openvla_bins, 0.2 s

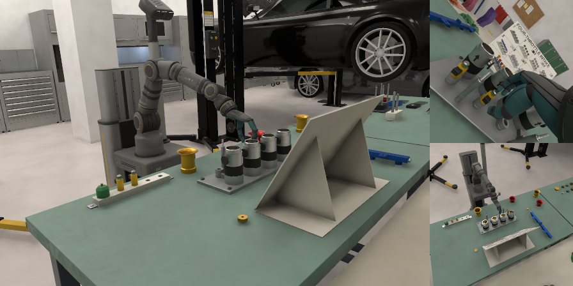R 119 -14 1198, 20 98 10, 69 -6 -72, 37, tips 13 15 104, 18 64 105, 3 65 106. Base. Camera 419, -4 -96 -28

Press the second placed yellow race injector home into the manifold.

135 129 126 128 148 132 118 128 128 128 128 128 128 128 128 128 128 128 128
